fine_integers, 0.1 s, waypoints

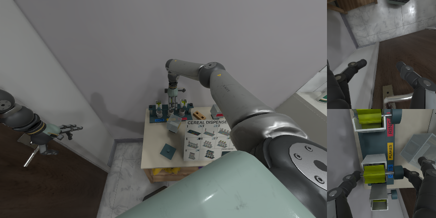R 670 -357 192, -2 0 -100, -94 34 2, 81, tips 0 -52 145, 23 79 144, 0 47 147, -23 78 145. L 555 333 277, 0 0 -100, -74 68 0, 60, tips 0 40 145, 23 -103 129, 0 -38 147, -23 -102 129. Base. Head -25 48. Camera 129 -32 810, 60 -28 -75, -42 -91 0
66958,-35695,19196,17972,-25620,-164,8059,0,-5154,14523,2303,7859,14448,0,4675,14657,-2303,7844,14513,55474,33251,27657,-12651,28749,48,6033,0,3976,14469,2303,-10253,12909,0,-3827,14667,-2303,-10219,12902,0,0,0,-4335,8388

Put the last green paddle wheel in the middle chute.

66980,-35715,17753,17910,-25828,-24,6548,0,-3854,14521,2303,7901,14428,0,2783,14524,-2303,7872,14505,55427,33206,27703,-12655,28777,-28,6138,0,4010,14471,2303,-10169,12989,0,-3857,14669,-2303,-10176,12990,-7,-34,6,-4306,8388
